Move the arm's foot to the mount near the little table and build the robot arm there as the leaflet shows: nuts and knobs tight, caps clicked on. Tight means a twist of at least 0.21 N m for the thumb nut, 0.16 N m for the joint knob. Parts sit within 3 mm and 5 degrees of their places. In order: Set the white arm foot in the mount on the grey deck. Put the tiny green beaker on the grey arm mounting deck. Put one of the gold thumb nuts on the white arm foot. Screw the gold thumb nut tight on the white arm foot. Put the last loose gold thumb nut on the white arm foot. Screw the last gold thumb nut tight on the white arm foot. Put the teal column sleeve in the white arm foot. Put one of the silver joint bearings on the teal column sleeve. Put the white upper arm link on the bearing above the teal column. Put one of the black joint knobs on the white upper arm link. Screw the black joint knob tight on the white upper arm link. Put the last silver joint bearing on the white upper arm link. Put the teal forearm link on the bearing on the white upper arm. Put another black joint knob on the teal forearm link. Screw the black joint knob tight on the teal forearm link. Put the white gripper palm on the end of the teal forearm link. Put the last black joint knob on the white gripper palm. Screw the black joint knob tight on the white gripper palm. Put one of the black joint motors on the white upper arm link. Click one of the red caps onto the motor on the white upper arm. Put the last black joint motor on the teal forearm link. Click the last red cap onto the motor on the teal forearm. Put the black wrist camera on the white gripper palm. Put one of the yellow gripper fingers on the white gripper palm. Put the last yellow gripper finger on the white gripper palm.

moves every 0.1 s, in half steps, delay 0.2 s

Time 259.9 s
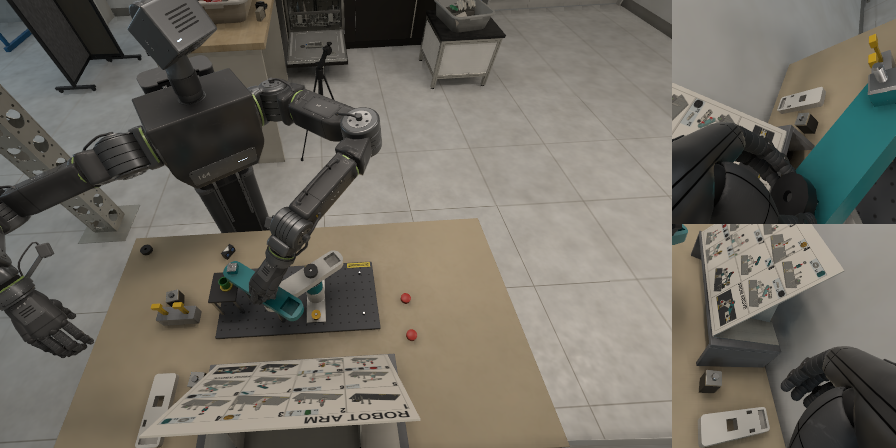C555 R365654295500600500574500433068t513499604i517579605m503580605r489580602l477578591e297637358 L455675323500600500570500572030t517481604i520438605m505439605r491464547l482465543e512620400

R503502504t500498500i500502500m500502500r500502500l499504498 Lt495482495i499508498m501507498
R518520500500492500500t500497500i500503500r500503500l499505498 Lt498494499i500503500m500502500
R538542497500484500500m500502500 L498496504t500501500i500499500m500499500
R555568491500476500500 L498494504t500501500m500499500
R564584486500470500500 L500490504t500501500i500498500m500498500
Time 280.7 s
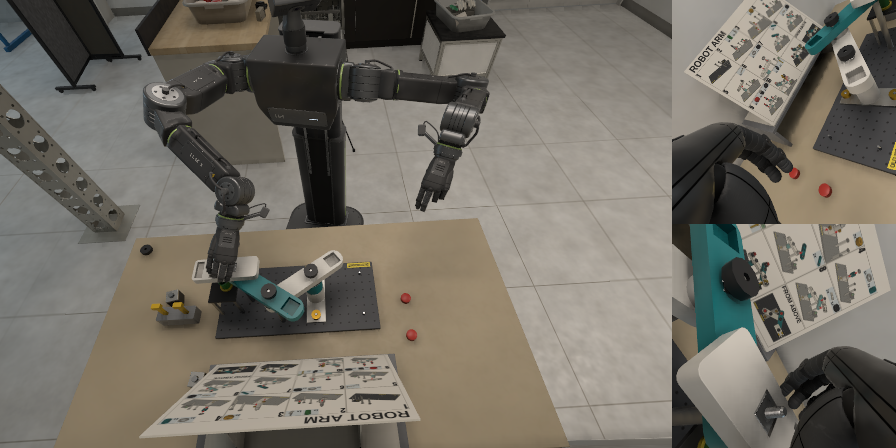C555 R426673339461592492508495400052t512507604i517573605m503570605r490563602l477565592e391611418 L554654377500600500545500589050t513492605i520429605m506429605r492466555l482468550e596633461

R494460506t500498500i500503500m500504500r500503500l500503500
R477446513501500498500t500492500i500507500m500508500r500512500l500511499
R456442524503498495500t501491500i500508500m500510500r500516500l500515497
R424462537502496492500i500505500r500514500e425476544
R399488548502494488500i500501500r500508500e401490558
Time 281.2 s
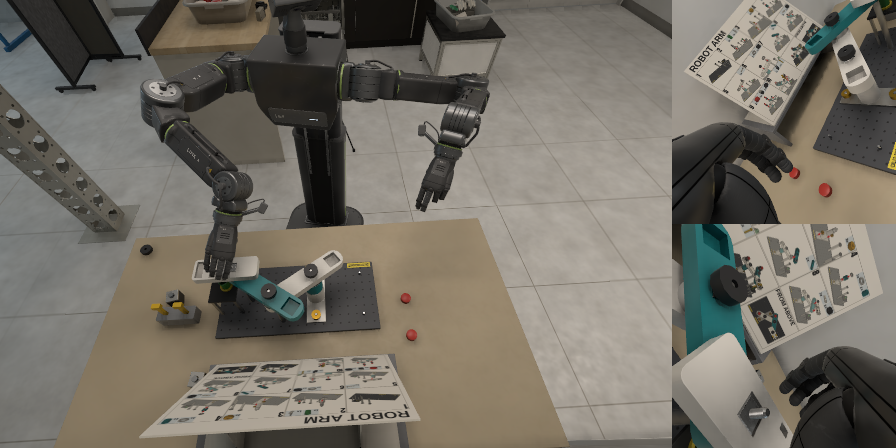C555 R426668339461592492508495400061t512503604i517578605m503575605r490568602l477570592e389608419 L554655376500600500545500589050t513492605i520429605m506429605r492466555l482468550e596633461

R386516557503494486500l500502499e394502568
R382534560503494486500t500501500
R384548561505494487500
R385556559505494487500
R388560558505494487500
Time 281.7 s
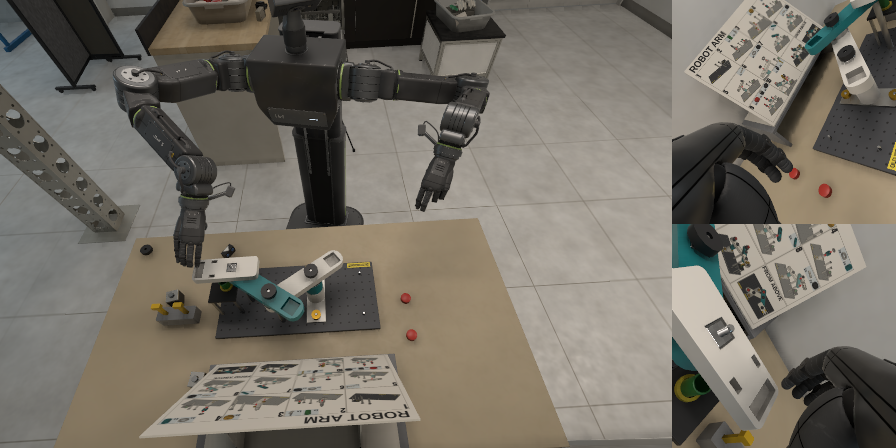C555 R406666348469595492512496401074t513496604i517582605m503582605r490582602l477582589e369606431 L554654377500600500545500589050t513492605i520429605m506429605r492466555l482468550e596633461

R389562556505496487500e432536577
R389566556505496487500
R391566555502496488500
R391570555502494488500
R392570554504494488500
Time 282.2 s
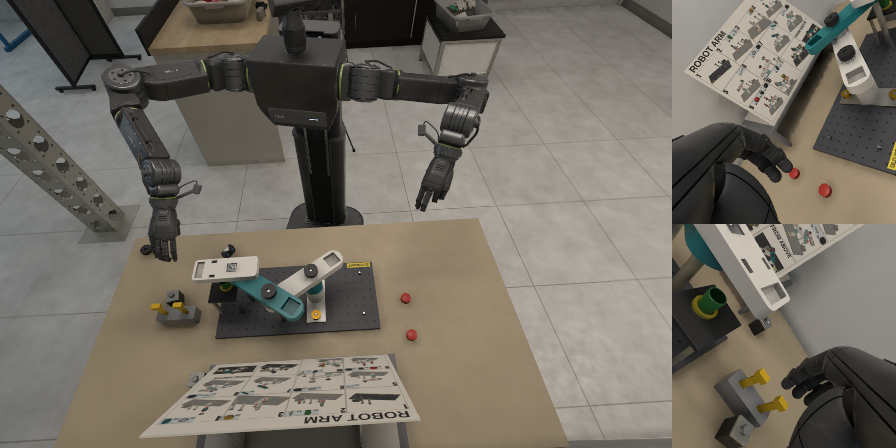C555 R383678359478597494516498401073t513497604i517582605m503582605r490582602l477582589e352614448 L554654377500600500545500589050t513492605i520429605m506429605r492466555l482468550e596633461

R392572554504494488500e473530556
R395574553504496488500e477536551
R396574551504496488500e481540549
R396574551504496488500
R396574551504494488500
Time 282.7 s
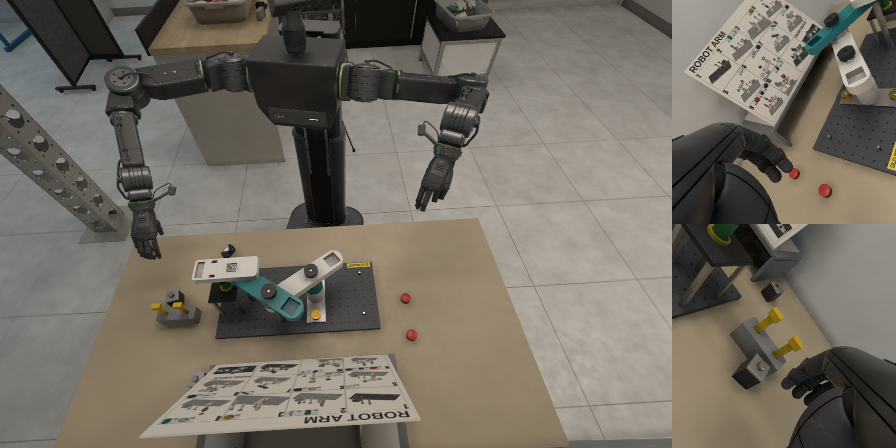C555 R358695371488599497520499402073t513497604i517582605m503582605r490582602l477582589e343624464 L554654377500600500545500589050t513492605i520429605m506429605r492466555l482468550e596633461

R400574551503494490500
R409568547503494490500
R418562543502496492500
R432552534502496492500
R447542528
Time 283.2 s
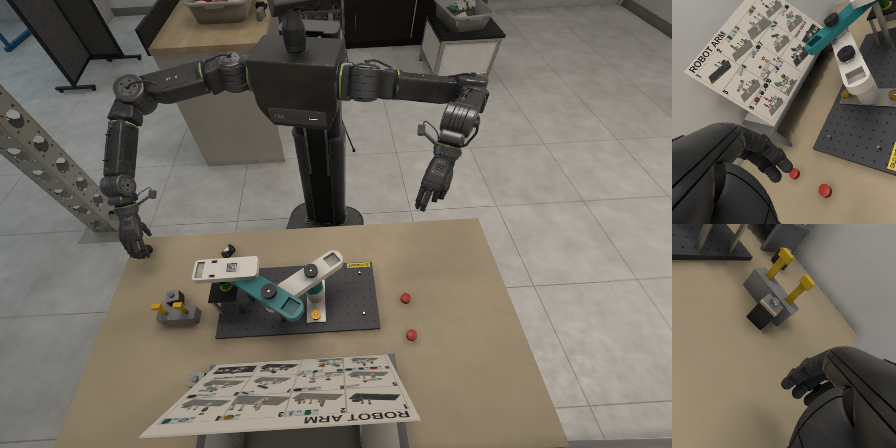C555 R338711381497600500524500403073t513497604i517582605m503582605r490582602l477582589e342635469 L554654377500600500545500589050t513492605i520429605m506429605r492466555l482468550e596633461

R466526518499498497500
R484512509
hold
R501500503500500500500
hold
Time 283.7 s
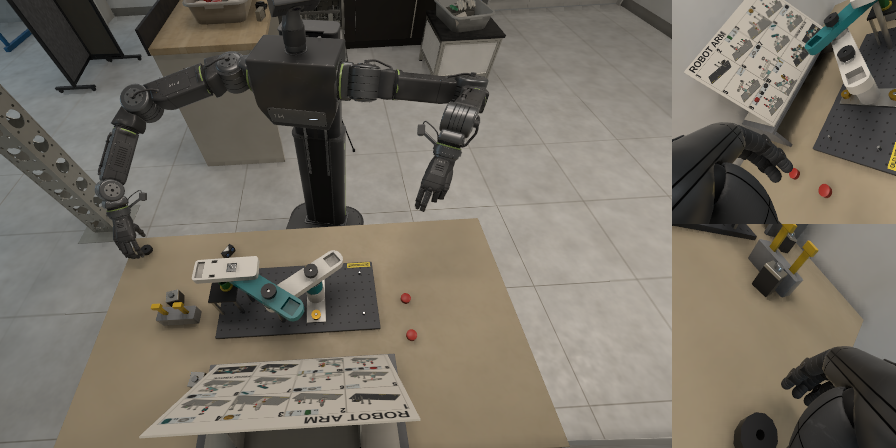C555 R329718385500600500526500403073t513497604i517582605m503582605r490582602l477582589e343639469 L554654377500600500545500589050t513492605i520429605m506429605r492466555l482468550e596633461

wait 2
Rt500498500i501502500m501501500r500494500l500499500
Rt500496500i502505500m501503501r500471493l501484504
Rt500494499i502506499m502506500r501455474l504460494
Rt500495499m501506500r502461461l505454472
Ri501502499r502481462l504470459
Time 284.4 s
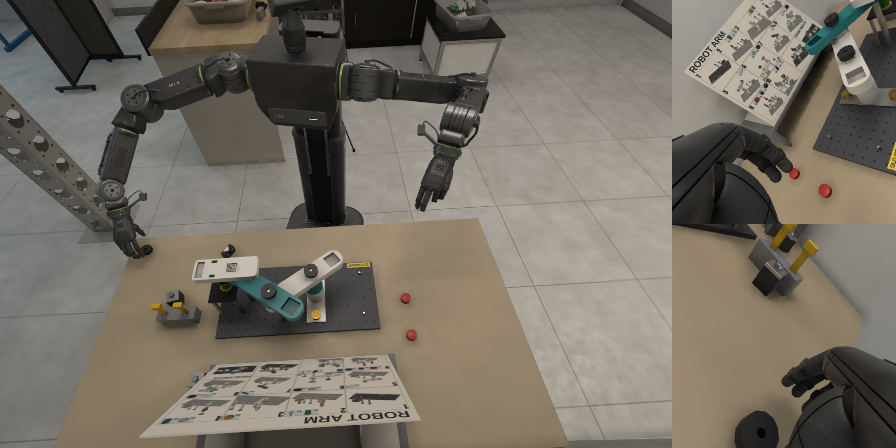C555 R329718385500600500526500403080t513494604i519586605m504585606r490563599l478571593e343640469 L554654377500600500545500589050t513492605i520429605m506429605r492466555l482468550e596633461

Rr501495481l500493467
Rl500501487
Rr500500498l500501496
R500506500t500505501i500496500m500495500r500501496l500500498
R500522500t500511501i500491500m500489500
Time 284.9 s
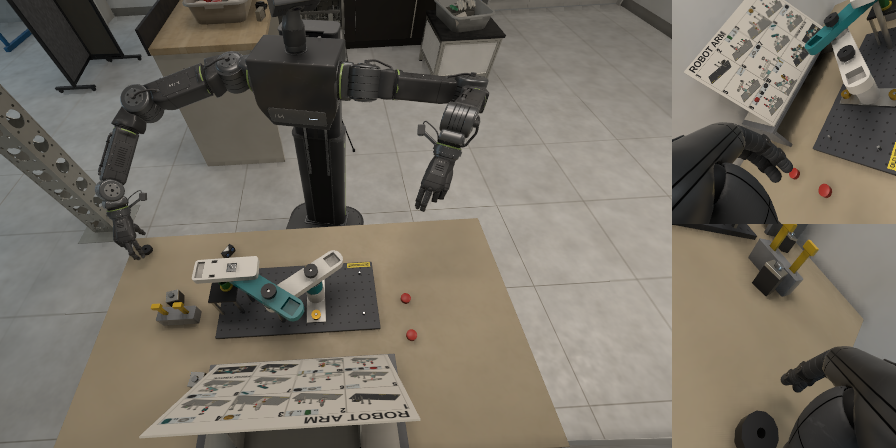C555 R329718385500600500526500403081t513490603i520586605m505589605r492533559l482532553e343639469 L554654377500600500545500589050t513492605i520429605m506429605r492466555l482468550e596633461

R500534500t500512501i500491500m501488500
R499538502t500512500m501488500
R501530503t500504500i500494499m500495500
R501518503t500505500i500498499m500495500
Rt500504500i500497500m500496500
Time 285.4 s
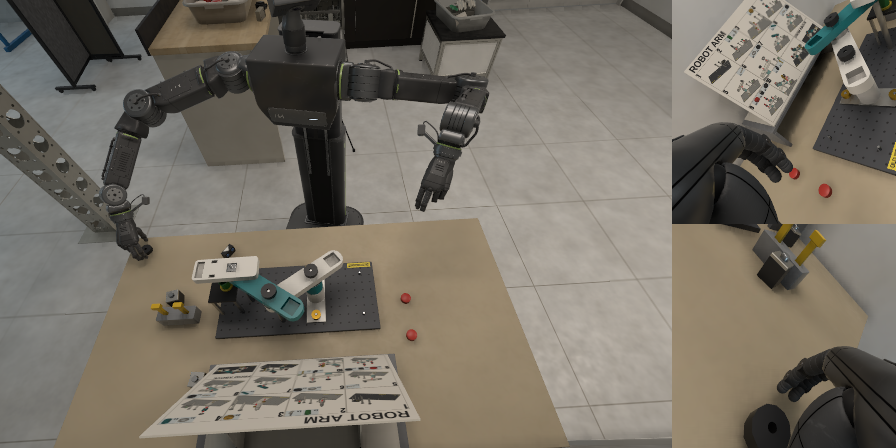C555 R329724385500600500526500403059t513504605i520575606m506575605r492534555l482533551e344642467 L554654377500600500545500589050t513492605i520429605m506429605r492466555l482468550e596633461

Rt500506500m500497500l501500499
Rt501519498i500492500m500491499r500500498l501500498
Rt500504500i500498500m500497500r500499500l500500499
Rt500496500m500501500r500500501
Ri500503500l500500501
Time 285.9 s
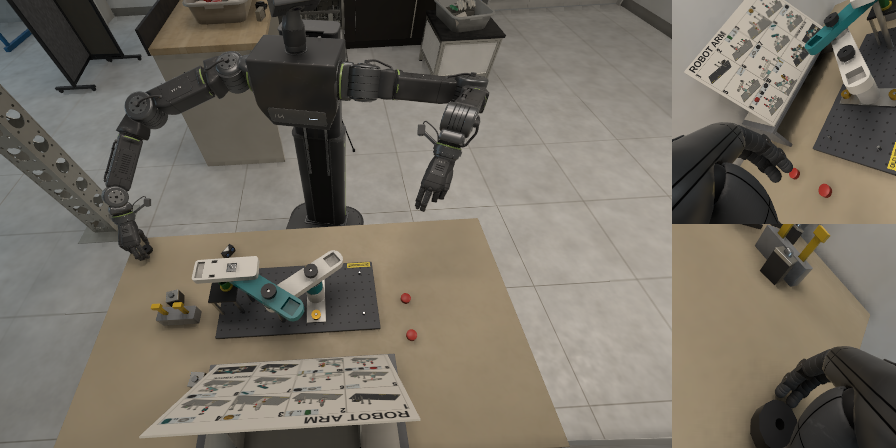C555 R329725385500600500526500403039t513516604i520568606m505567605r492534554l482533549e344644466 L554654377500600500545500589050t513492605i520429605m506429605r492466555l482468550e596633461

R502498501
hold
hold
R502498501
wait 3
Rt500506500i500495500m500494500
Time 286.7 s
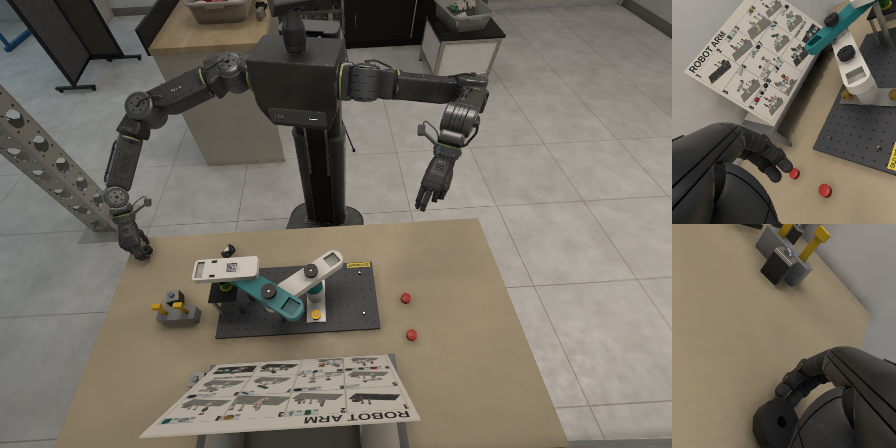C555 R329725385500600500526500403050t513508604i520570606m505570605r492534556l482533550e344644466 L554654377500600500545500589050t513492605i520429605m506429605r492466555l482468550e596633461

Ri500489500m500489500
Rt500506500m500493500
Rt500504500i500495500m500495500
Rt500504500i500498500m500497500
Ri500497499m500498499
Rt500511498i500493498m500495498r500500498l500501498
Rt501519496i499490498m500491497l501500498
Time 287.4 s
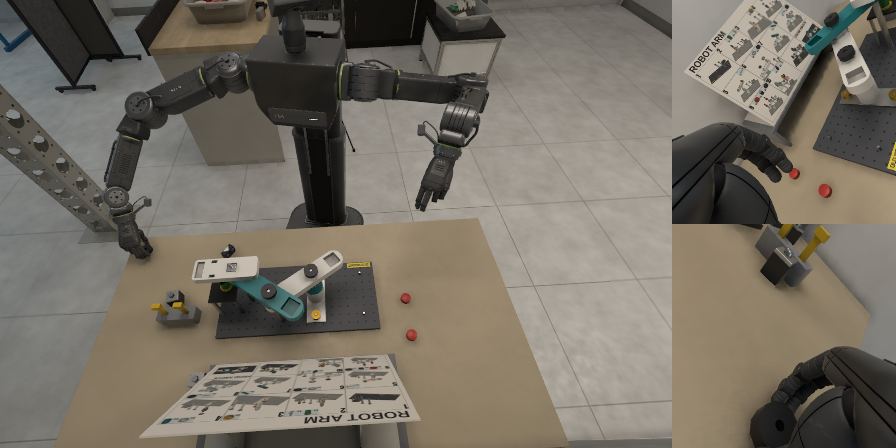C555 R329725385500600500526500403034t513514605i520561606m505561606r492534556l482533550e344644466 L554654377500600500545500589050t513492605i520429605m506429605r492466555l482468550e596633461

Rt502521495i499490498m499490497r500500497l501500498
Rt502522495i499489498m499489497l501500498
Rt502522494i499488497m499488497r500500498
Rr500500498l500500498
Rt502521494i498489497m500489496r500500498l500500498
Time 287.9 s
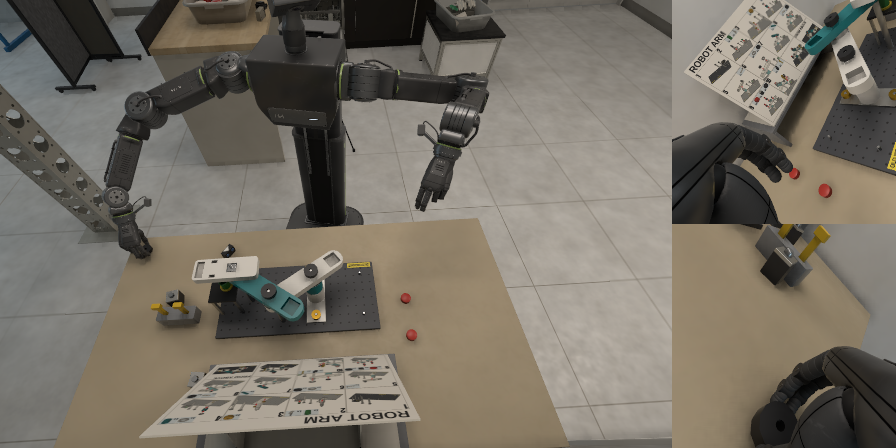C555 R329725385500600500526500403031t513516604i520558605m505560605r492534553l483533548e344644466 L554654377500600500545500589050t513492605i520429605m506429605r492466555l482468550e596633461

Rt501519496i498490498m500490497r500500498
R500494500t501516496i498492498m500492497r500500498l500500498
R502478501t500514497i499493498m500493498r500500498
R507456499t500512498i499494499m500494499r500500498l500501498
R523432492500502500500t500511499m500495499r500501498e488454514
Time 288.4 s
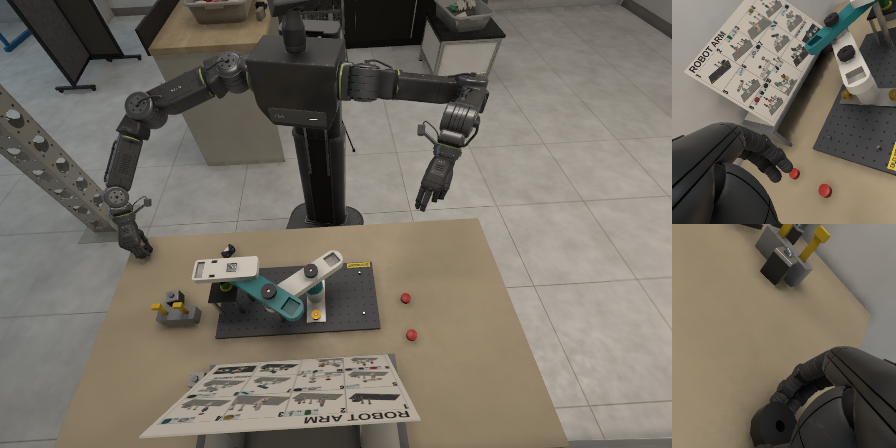C555 R329725385500600500526500403031t513516604i520558606m505560605r492534550l482533545e344644466 L554654377500600500545500589050t513492605i520429605m506429605r492466555l482468550e596633461

R543418482500504500500t501513498m500494498e488444514
R566408469t501513498l500501500e491442504
R583406463500506500500t500511498i500495499m500495498r499501499l500501500e495444497
R596408456t500509499m500496499e499444488
R604412453500506500500t500508499i500496499
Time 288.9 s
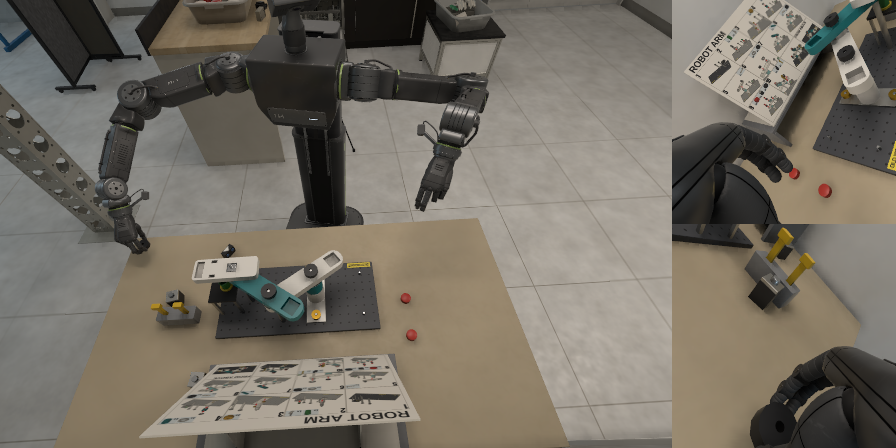C555 R335712382500600500524500403031t513515605i520558606m505560605r492535548l482534543e342635469 L554654377500600500545500589050t513492605i520429605m506429605r492466555l482468550e596633461

R608416451499506497500r500501500
R610418450499508497500r500500501l500500501
R611422448
R613426449500508500500t500509498e525456445
R615428450500508500500t501510498e532454435
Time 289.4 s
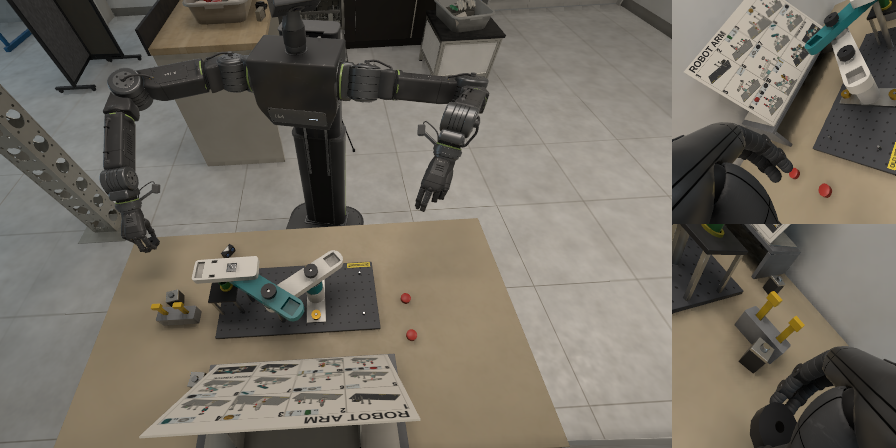C555 R356694372500600500520500402032t513515605i520558606m505560606r491536547l482535543e343625464 L554654377500600500545500589050t513492605i520429605m506429605r492466555l482468550e596633461

R616430448500508500500e538452432
R617432447t501514498i499493499m500493498r500501499
R617434447500506500500t501516497i499492498m500492497l500500499
R617436447498506499500
R619440447498508499500t501514497e569460421
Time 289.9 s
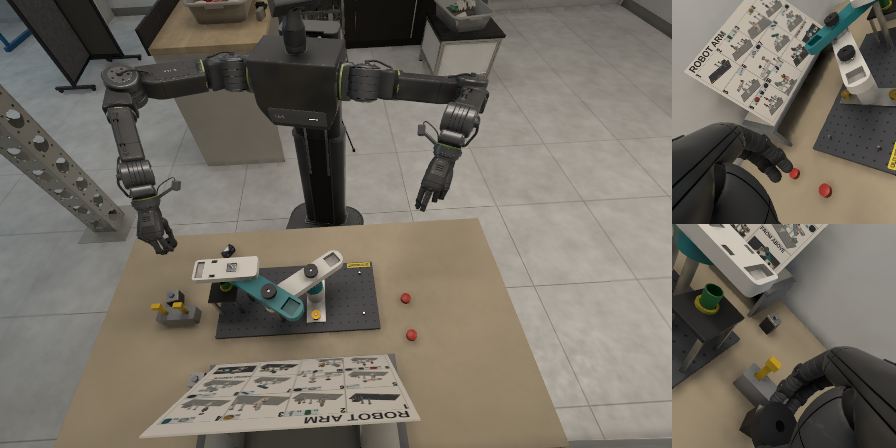C555 R381679361500600500515500401031t513515604i520558606m505560606r491535548l481535544e350615451 L554654377500600500545500589050t513492605i520429605m506429605r492466555l482468550e596633461

R619442446498508499500t501513497i499494498m500494498
R619444446498508499500
R619450447498506499500t501515497
R616456448498506499500t501519496i499491498m500492497
R606470454500506500500t501522495i498490498m500490497e592488438
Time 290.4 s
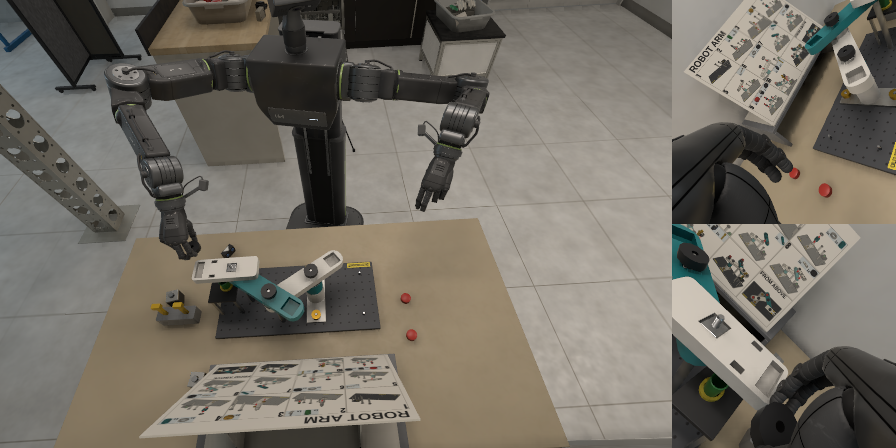C555 R406666349500600500510500400031t513515604i520558605m505560605r491536547l481535543e364607435 L554654377500600500545500589050t513492605i520429605m506429605r492466555l482468550e596633461

R591484460500506500500i498489497e585494448
R563508475t501521495e561504462
R535524485498502499500t501518496i499490498
R514524496t501517496i499492498m500492497
Rt501515497
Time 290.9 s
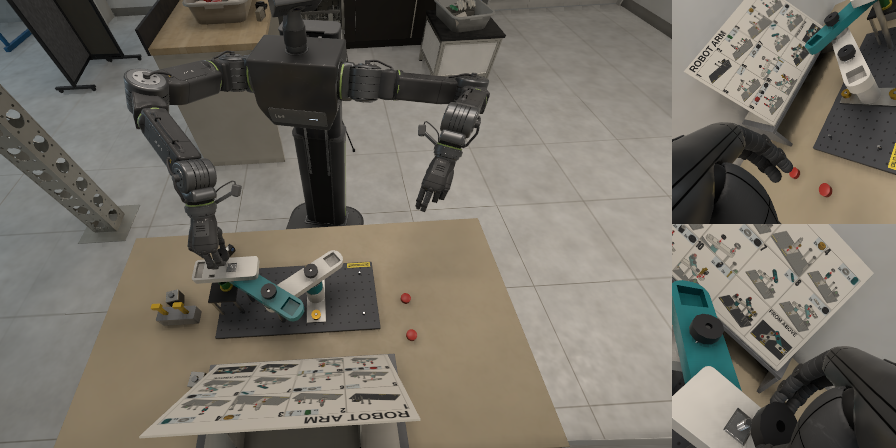C555 R428661339500600501505501400030t513516604i520558605m505560605r491536547l481535543e382605423 L554655376500600500545500589050t513492605i520429605m506429605r492466555l482468550e596633461

Rt501513497i499493498m500493498
R498500504t501512498i499494499
Rm500494499
Rt501515497i499493498m500493498
hold
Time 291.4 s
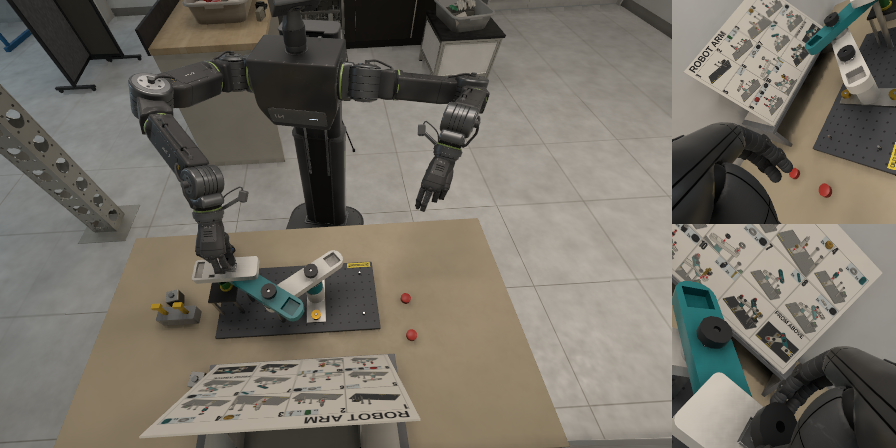C555 R429664339500600500505500400031t513515604i520558605m505560605r491536547l481535543e383607422 L554654377500600500545500589050t513492605i520429605m506429605r492466555l482468550e596633461

Rt501514497
R495500504i499494499
Rt501516497i499493499
Rt501517496i499492498m500492497
hold
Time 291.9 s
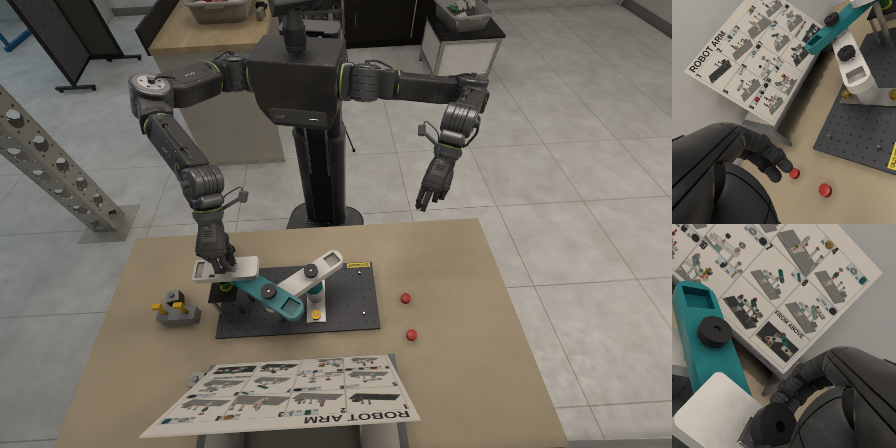C555 R429664339500600500505500400031t513515604i520558605m506560605r491536547l481535543e383607422 L554654377500600500545500589050t513492605i520429605m506429605r492466555l482468550e596633461

Rt501516497
Rt501515497i499493498m499493498
hold
hold
R500500500
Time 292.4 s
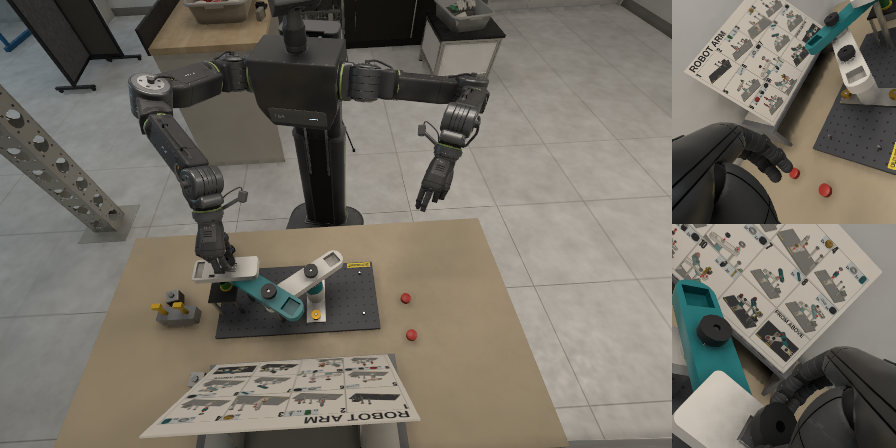C555 R429665339500600500505500400031t513515604i520558605m506559605r491536547l481535543e383607422 L554654376500600500545500589050t513492605i520429605m506429605r492466555l482468550e596633461

R502502501498500499500t501517496i499492498m500492497
R502506501
R499508502
R498508504
R498508504
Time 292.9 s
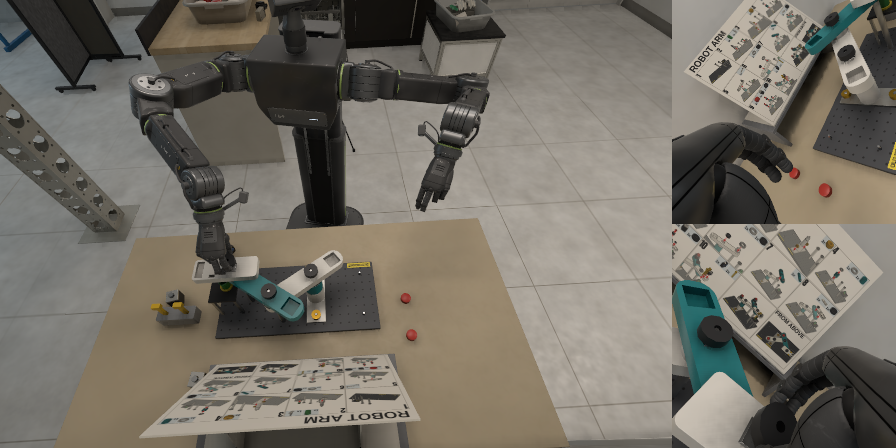C555 R430665338500600500505500400031t513516604i520558605m505559605r491536547l481535543e383607422 L554654376500600500545500589050t513492605i520429605m506429605r492466555l482468550e596633461

R498510504
R498510504
R498510504
R499508502
hold
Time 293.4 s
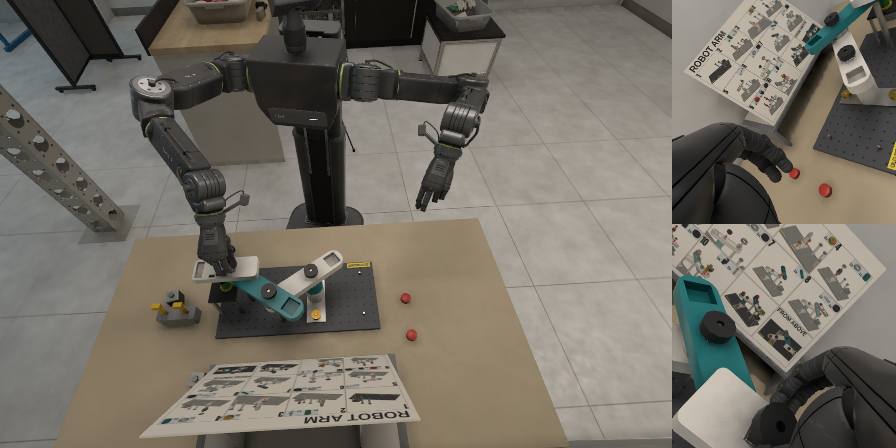C555 R429668338500600499505499400031t513516604i520558605m505560605r491536547l481535543e383608422 L554654377500600500545500589050t513492605i520429605m506429605r492466555l482468550e596633461

hold
Rt501518496
Rt501519496i498491498m500491497
hold
Rt501518496
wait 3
Rt501517497i499492498m500492498
hold
hold
R499502502500502500500t500509499i500496499m500496499
R503502504502502501500t500500499i500499500m500500499
R513504505t500499500i500501500m500501500
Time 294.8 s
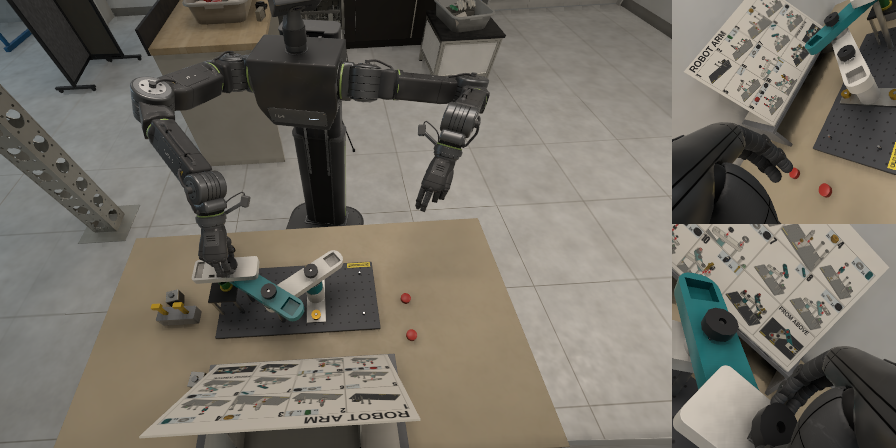C555 R430669338500600499505499400031t513515605i519558605m505559605r491536547l481535543e383609422 L554654377500600500545500589050t513492605i520429605m506429605r492466555l482468550e596633461

R525502509t500499500i500502500m500502500
R526500523t501498500i500503500m500502500
R517498536t501497500i500504500m500502500
R493498535t500497500i500507500m500504500r500498502l501499502e482486513
R470498527t500499500m500504500r500499503l500499502e475488516
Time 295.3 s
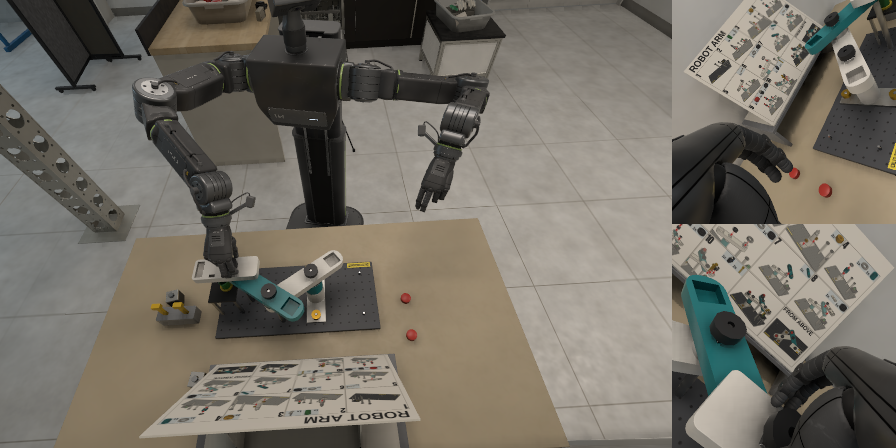C555 R433669339500600500504500400036t512513604i519560605m505563605r491536547l481535543e385609421 L554655376500600500545500589050t513492605i520429605m506429605r492466555l482468550e596633461

R452498522501500498500m500502499r500498506l501498505
R446500517t500501500l500500503
R457500484i500497500m500495499r500500503l500500502
R477500449i499492500m500495499r500500502l500500501
R509498437i499492499m500498500r500500502l500500501
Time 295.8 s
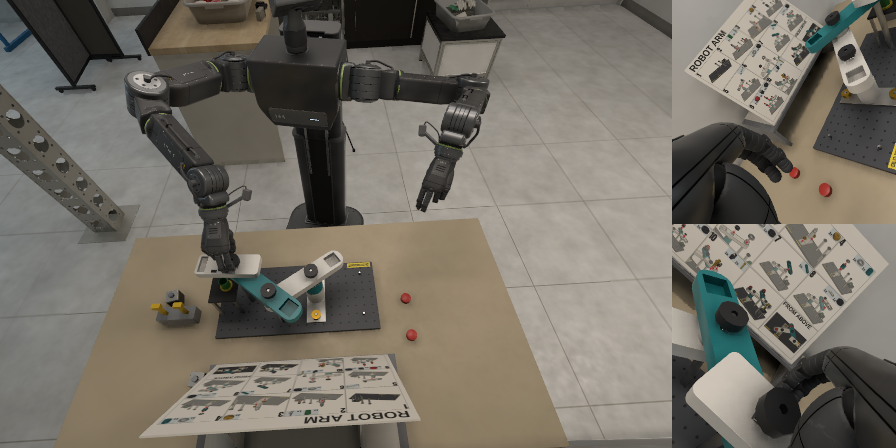C555 R428669344500600500505500400048t513511604i521573605m505571605r491534553l482533547e379607425 L554655376500600500545500589050t513492605i520429605m506429605r492466555l482468550e596633461

R532500444i500498500
R548500457i500501500m500500501l501500501
R553498474
R540498514t507505500e519490494
R517498554t506508500l500500501e477468517
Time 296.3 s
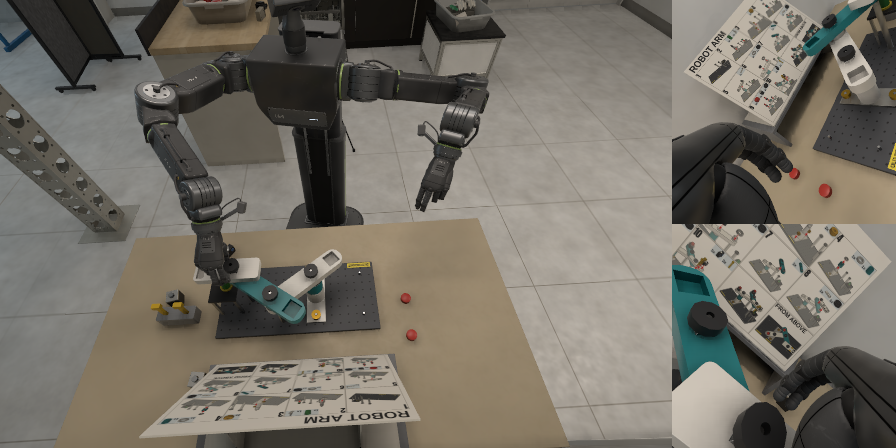C555 R429669334500600501504501400046t507507604i520566605m505567605r492534555l482534548e387611419 L554654376500600500545500589050t513492605i520429605m506429605r492466555l482468550e595633461

R487498568t503505500
R464498563t500501500
R450500548t499499500l500499501
R445500532
R460500490m499496499
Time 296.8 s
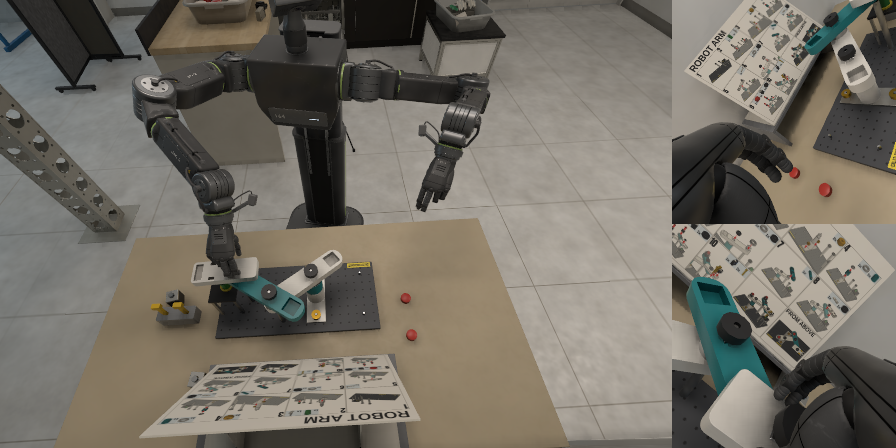C555 R432669341500600500505500400042t514513604i520567605m506569606r492534555l482533550e384607422 L554655377500600500545500589050t513492605i520429605m506429605r492466555l482468550e596633461

R481500451i499494500m499496499
R510498439i499494500m500499500
R531498446i500498500
R547498459m500501500e562516469
R551498473i500501500e556510475
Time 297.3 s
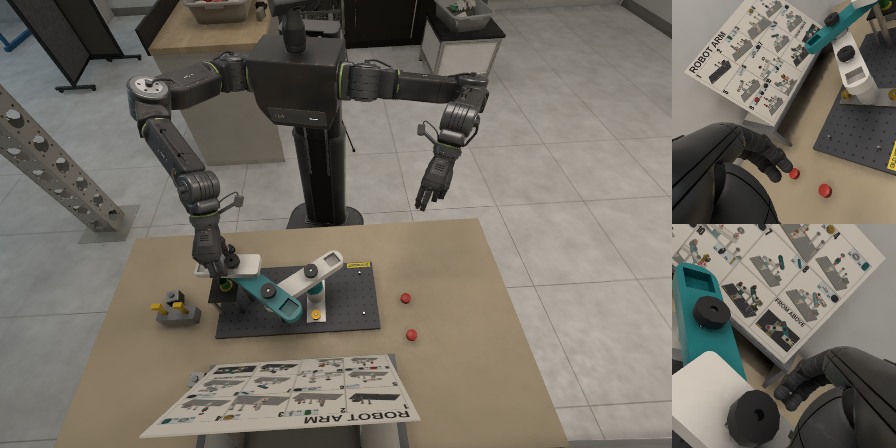C555 R426669338501600501505501400042t513511604i520566605m505566605r492534555l482532550e382610422 L554654377500600500545500589050t513492605i520429605m506429605r492466555l482468550e596633461

R538498513t506505501e521486495
R517498554t505508501e478472516
R486500569
R464498563t500501500
R450498548t499499500
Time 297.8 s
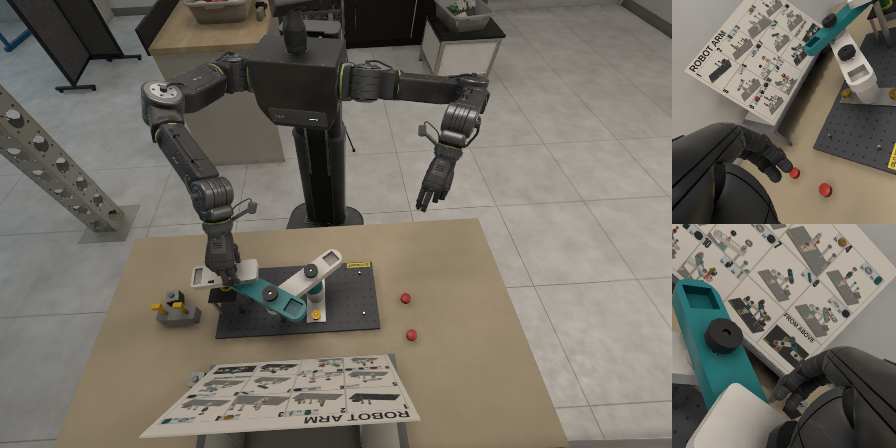C555 R434669337500600500505500400042t514512605i520567605m505567605r492534555l482532550e386608421 L555655376500600500545500589050t513492605i520429605m506429605r492466555l482468550e596633461

R445500532
R460500490m499495500
R481500451i499494500m500496500
R508498438i499493500m500499500e555520466
R531500446i500498500e562518465
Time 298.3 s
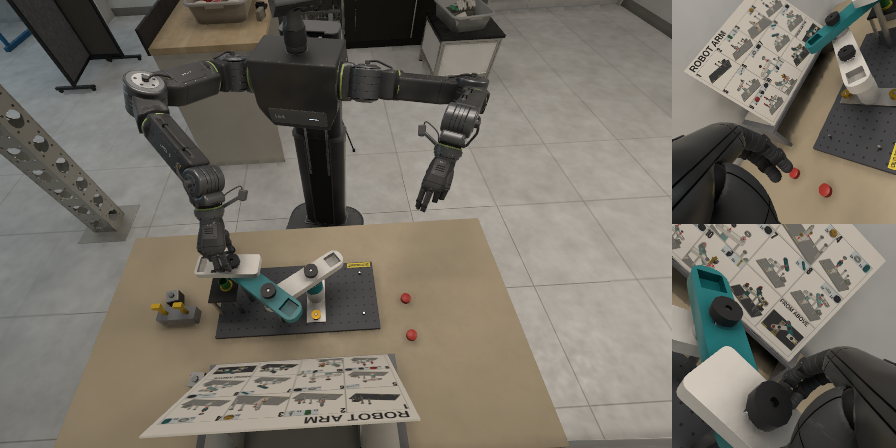C555 R426669343501600500505500400044t513512605i521571605m505567605r492534555l482532550e379607425 L554654376500600500545500589050t513492605i520429605m506429605r492466555l482468550e596633461

R547498459m500501500
R553498474t503502500i500501500
R540498514t507505500
R518498555t506508500
R487498568
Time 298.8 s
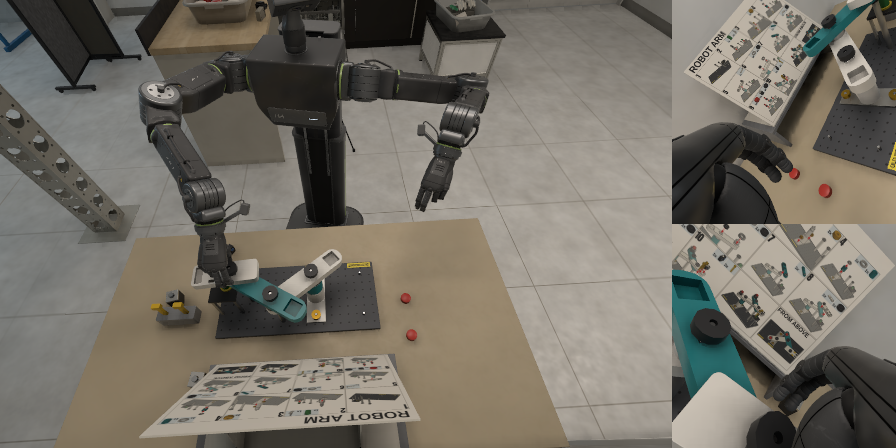C555 R431669333500600501505501400047t508506604i520566605m505566605r492534555l482532550e390611419 L554654377500600500545500589050t513492605i520429605m506429605r492466555l482468550e595633461

R463498562t500501500e449472532
R448500547t499499500e452482531
R445500532
R460498490m499496499
R481500451i499494500m500497499
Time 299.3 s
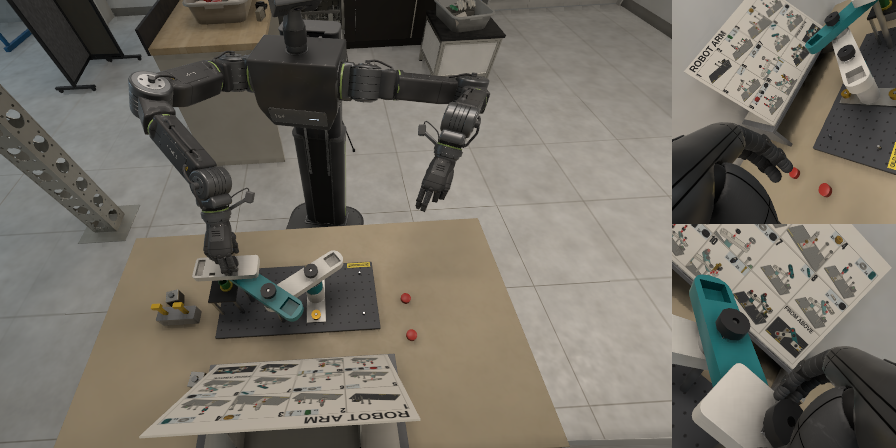C555 R430669343500600500505500400043t514513604i520567605m506570606r492534555l482532550e382606423 L554654377500600500545500589050t513492605i520429605m506429605r492466555l482468550e596633461

R510498439i499494500m500499500
R533500447i500499500
R547498459m500501500
R553500469
R540498480t507505500
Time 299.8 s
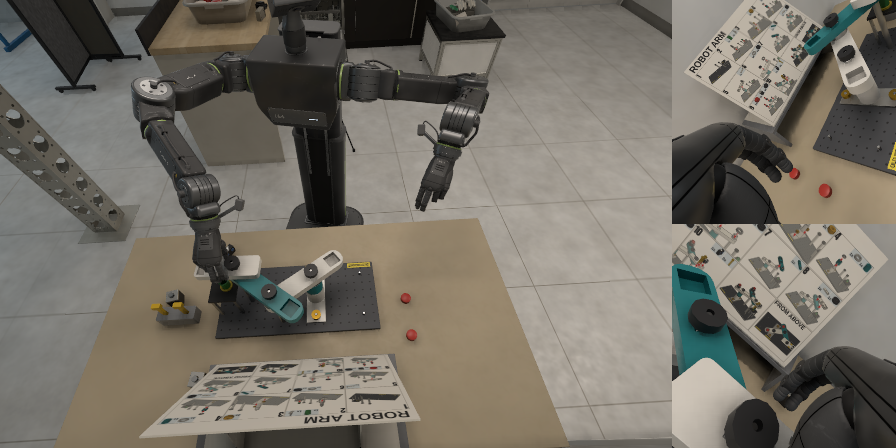C555 R427669336500600501504501400043t510510604i520566606m505566605r492534555l482532550e385610421 L554654376500600500545500589050t513492605i520429605m506429605r492466555l482468550e596633461

R524498490t506508500
Rt504509500
Rt501504500
R496498503t499500500
Rt498498500
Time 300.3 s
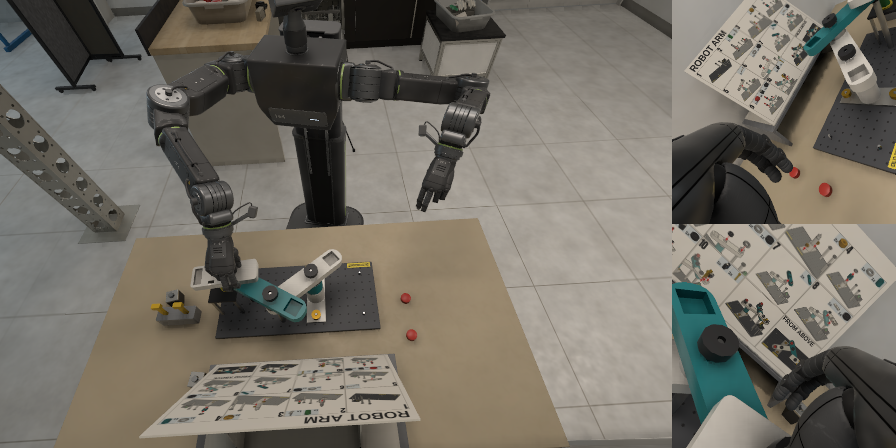C555 R435669331500600501505501400042t514513604i520566605m505567605r492534555l482532550e393612417 L554655376500600500545500589050t513492605i520429605m506429605r492466555l482468550e596633461

Rt497498500
R498498521t497498500e490486506
R495498556t497498500e466466521
R485498576
R471498571t500499500
